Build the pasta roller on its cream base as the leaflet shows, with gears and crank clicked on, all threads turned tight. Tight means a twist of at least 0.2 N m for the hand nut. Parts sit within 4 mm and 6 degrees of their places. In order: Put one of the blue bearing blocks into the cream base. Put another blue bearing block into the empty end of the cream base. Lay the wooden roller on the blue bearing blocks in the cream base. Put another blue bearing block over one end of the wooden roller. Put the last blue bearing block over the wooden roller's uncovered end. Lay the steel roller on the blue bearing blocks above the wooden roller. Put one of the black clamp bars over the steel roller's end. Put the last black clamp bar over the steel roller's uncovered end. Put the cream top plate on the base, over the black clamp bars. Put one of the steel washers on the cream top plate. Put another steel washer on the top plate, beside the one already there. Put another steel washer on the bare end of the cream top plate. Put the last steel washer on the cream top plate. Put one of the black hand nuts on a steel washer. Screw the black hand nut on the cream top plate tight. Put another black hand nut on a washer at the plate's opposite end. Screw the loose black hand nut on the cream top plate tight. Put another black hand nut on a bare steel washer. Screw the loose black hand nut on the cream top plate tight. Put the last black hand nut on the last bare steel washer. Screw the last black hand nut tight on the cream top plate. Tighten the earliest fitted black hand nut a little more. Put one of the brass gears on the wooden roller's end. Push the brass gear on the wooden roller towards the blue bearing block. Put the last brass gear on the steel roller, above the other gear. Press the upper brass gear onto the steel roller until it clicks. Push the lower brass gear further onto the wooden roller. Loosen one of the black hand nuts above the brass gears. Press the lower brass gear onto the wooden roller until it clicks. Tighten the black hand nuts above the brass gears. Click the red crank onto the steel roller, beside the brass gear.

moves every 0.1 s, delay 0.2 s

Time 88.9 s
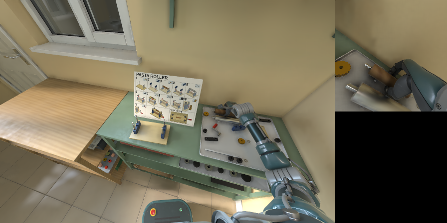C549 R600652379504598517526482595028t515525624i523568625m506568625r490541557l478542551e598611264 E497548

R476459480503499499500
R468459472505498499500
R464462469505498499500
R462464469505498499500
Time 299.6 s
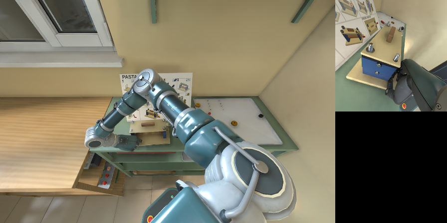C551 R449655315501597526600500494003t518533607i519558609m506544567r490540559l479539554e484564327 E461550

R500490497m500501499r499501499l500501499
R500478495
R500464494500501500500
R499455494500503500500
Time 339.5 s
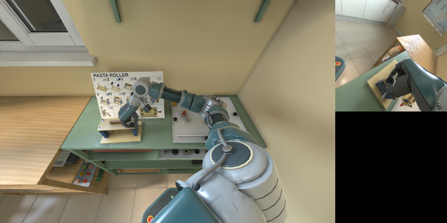C551 R451625329501600500406502465007t515532624i516566626m507543571r490540563l479539557e548596329 E461550

R499500501502557501500m500500497r500500497l500500498
R500499501503557501500
R500499501502556500500t500509497i501488496m500500498r500500498l500500498
R500498501502539500500t500504499i500495499m500500499r500501500l501500500e473514496
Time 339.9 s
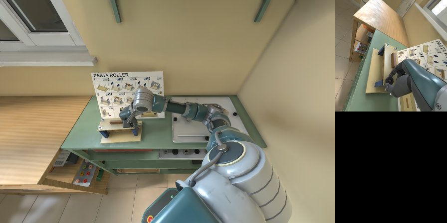C551 R450626329501600500410501545008t517532624i517566626m507544567r490540559l479540554e551603324 E461550

Rt499500500i500501500m500500501r500500501l500500501
R502499500500485500500t499500500i500502500m500500502
R501501499499459499500t499500499i500503500
R501501499499446499500t499499499i500503500
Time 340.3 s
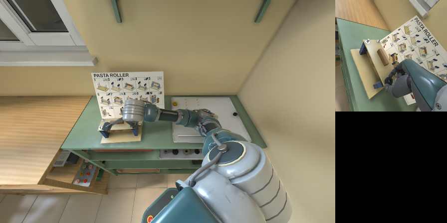C551 R451626329501600500437500577011t517529624i517567625m507543567r491540559l479540554e542609322 E461550

R499499498498444500500t499497500i500503500
R499499497498445501500t500497500i501503500
R499498498498445501500
R499498499498444501500t500498500i499500500m500500501r500500501l500500501
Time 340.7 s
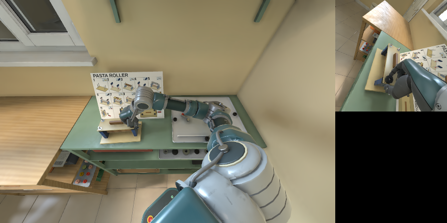C551 R451626329502600501401502514015t516527624i517571626m507544568r491540560l479540554e552601325 E461550

R498497500498443501500t499498501i498501500m499500506r500500504l500499504
R499498499498443501500t499502501i498495500r499500506l500499505
R499498499498444500500i499489500m500500505
R500498499499458500500t499505500i500489500
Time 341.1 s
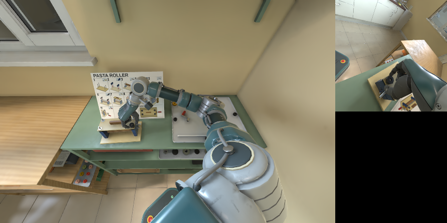C551 R450626329501600501423502437018t516525624i516572626m506543571r491540562l478539556e545596329 E461550

R500498499500480500500t500505500i500499500
R501499499500509500500t500505500i500501499
R501500499501537500500t500502499i501491498
R501501498502552500500t501506498i502485497m500500497r500501498l501500499
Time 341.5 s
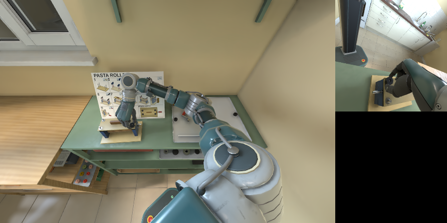C551 R451626329501600501460501408010t515530625i515567626m507543575r490540566l478539559e533595332 E461550

R500500497502556501500t502511496i503479495r500500497l501501497
R500501499501557501500t502512496i503480494m500500497
R500500499501556501500t502513496m500500497r500500497l501501497e523513486
R500500499502555501500m500500497r500500497e509521485
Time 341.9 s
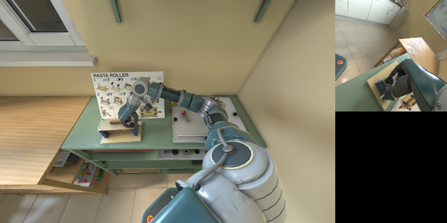C551 R451626329501600501409501459009t514530624i515565626m507543572r490540563l479540557e547596329 E461550

R500500500502556500500m500500497l500500498
R500499500502558500500m500500497r500501497l500500498
R500499500503558501500
R501498500503545501500m500500497r500501497l500501498e471516495
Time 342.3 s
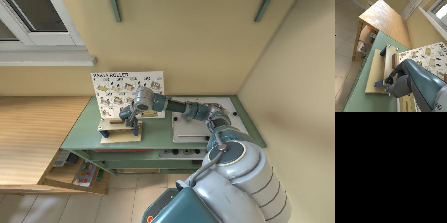C551 R450625329501600499408501538008t516531624i515565626m507544568r490540560l479540554e552602324 E461550

R501498500502523500500
Ri502483495m500500497r500501498l500501498
hold
R501499499500499500500
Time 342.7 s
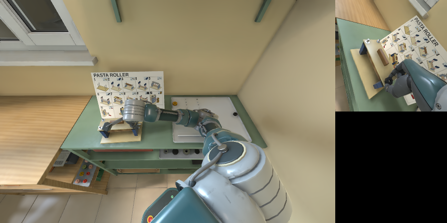C551 R451626329501600500439500580009t517530624i516564626m507544565r490541557l478541552e542609322 E461550

Rt498514496m500501499r500501499
hold
R500499499t499507498i501492498
R500499498500500500500t501500500i500499500m500499501r500499500
R500499498499489500500t500499500i500501500
R500500498499468499500t500498500i500501500
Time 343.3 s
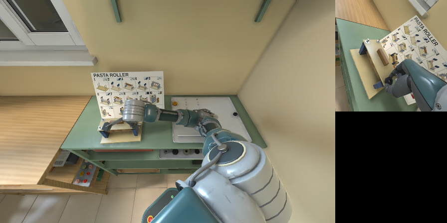C551 R451626329500600500439500579010t517530624i515564626m507545563r490543556l478541551e542609322 E461550

R500501497499453499500t500498500i500501500
R500500497499448500500t500497500i500502500
R499500497498447501500t499495500i500506499m500500502r500499502l500499503
R499499498498447501500t498496500i501504498m500500506r500499506
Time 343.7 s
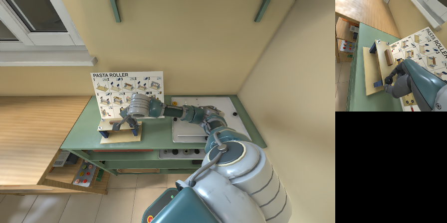C551 R451626329502600500414501551013t518528624i515567627m507543564r490542556l478541551e549604324 E461550

R499498499498447501500r500499505l501498504
R499498499498448501500t498499500i500499500m499500506l501499504
R499498499498448501500m499500505r500500502
R499498499498448501500r500500502l500500503
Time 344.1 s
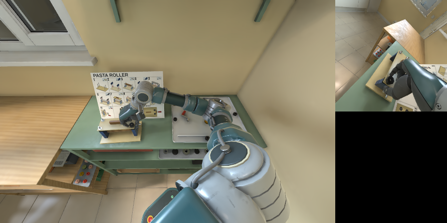C551 R450626329502600501403502477019t516523624i515572625m507543569r490540561l478540554e551597328 E461550

R499498499499460501500r500500502
R499498499500480501500r500500502l500500502
Rr500500502
Rr500500502
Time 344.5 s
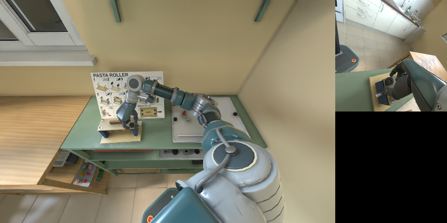C551 R450626329500600500441500419019t515523624i515571626m506543573r490540563l478539558e538596331 E461550

hold
hold
hold
R500500498
hold
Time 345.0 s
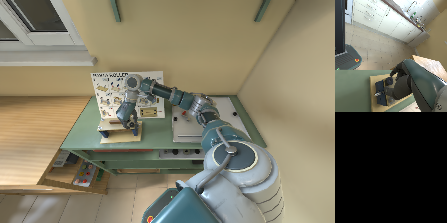C551 R450625329500600500445500417019t515523624i515571626m506543573r490540566l478539559e537596331 E461550

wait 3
R500500498500500499500t500503500i500497500
R500500498500499499500t500505500i500494500
R500500498500498500500
Rt500504500i500494500
R500499499500499500500t499504500i500494500
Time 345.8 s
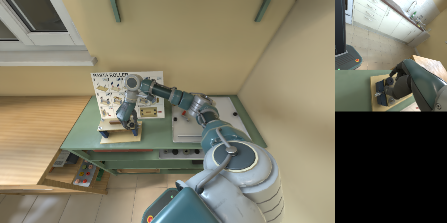C551 R450626329501600500445500417016t515525624i515569626m506543573r490540566l478539559e536596331 E461550

R500499499t500504500i500499500
R500500499500499500500t500507498i501490497
Rt503524491i505473489m500500498r500500498l501500498
Rt504539481i508459478m500500497r500500497
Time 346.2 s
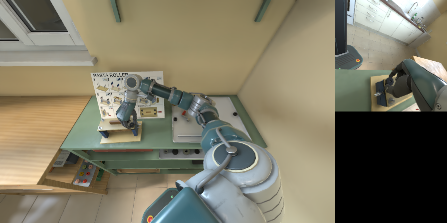C551 R450626329500600500446500416011t515529625i515566626m506543574r490540566l478539559e536596331 E461550

Rt505542477i507457474m500500497l501500497
Rt505536483i502465481m500500497r500500497
R498498500501502500500m500500497r500500497l500500498
R497499500501508500500t508539479i507461477m500500497r500500497l500500498
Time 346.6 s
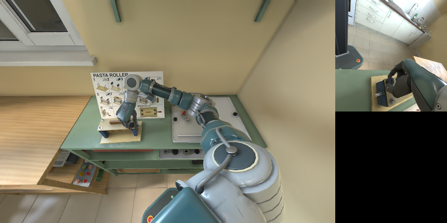C551 R451626328501600499447500415005t514532624i518562625m506543571r490540563l479539557e536596331 E461550

R498499500501515501500t508541477i508460475m500500497r500500497l500500498
R499499500500518501500t506541477m500500497l500501498
R499499500501519500500t503540478m500500497r500501497l500501498
R498499500501519500500
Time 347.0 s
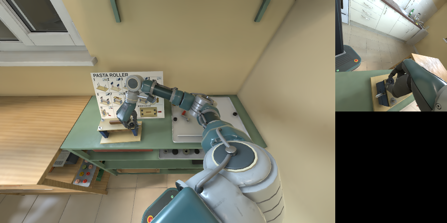C551 R450626328501600500438500421005t518532624i516562625m506543567r491540560l479539554e539596331 E461550

R499498500501519500500t500538479m500501498l500501498
R499499500501519501500i509460476r499501499
R499499501501519501500
R499499501501519500500
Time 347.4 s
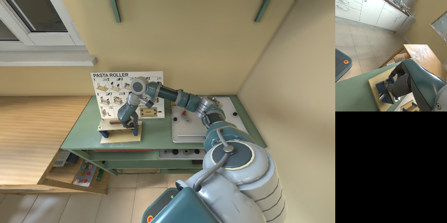C551 R450626328501600499419500441004t520533623i516561625m506544564r491541557l479541552e544597330 E461550

R499499501501520500500t499538479m500501499r500502499l500501499
R500499501501520500500
R500499501501519500500
R500499501501519500500
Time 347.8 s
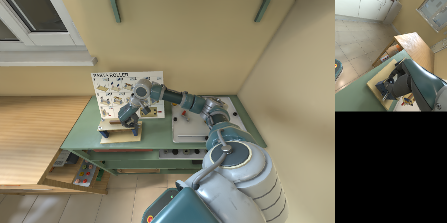C551 R450626328500600499406500465004t520534623i516561625m506545563r490542556l478542551e550597328 E461550

R500499502501519500500
R500499502501519500500
R500499502501520500500
R501499502501520500500
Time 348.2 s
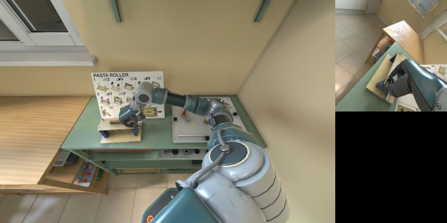C551 R450626328500600499400500491005t519534623i516561625m506545563r490543556l478542550e553597327 E461550

R501499502502519500500
R501498502502519499500t499538479i509459475
R501498502501520499500
R502499502501520500500
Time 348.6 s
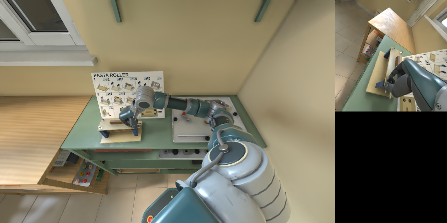C551 R450626328500600499402500519004t519534623i516562625m506545563r490543556l478542550e554599326 E461550

R502498502501519500500
R502498503501519499500
R502498503501520499500
R503498503502520500500
